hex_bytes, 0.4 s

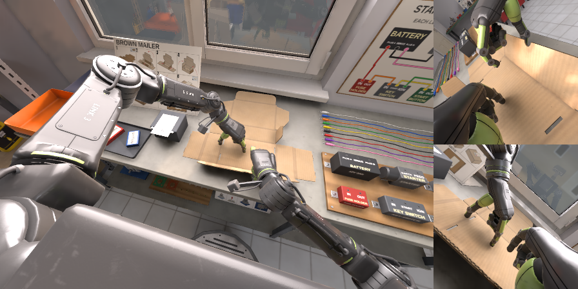R 133 540 296, 1 95 32, 2 -32 95, 42, tips 15 7 117, 15 85 118, 6 44 75, -10 40 67, -22 39 60. L 71 579 406, 3 100 1, -92 2 39, 66, tips 18 11 122, 16 -96 126, 6 -44 74, -10 -40 66, -22 -39 60. Base. Head 16 54. Camera 594, 0 81 58, 100 0 0

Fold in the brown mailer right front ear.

7879857B48A377E97C92980080080080080080080080080080080080080080080080180480080080080057B8008008007F2809806800800800800800800800800800800800800800800
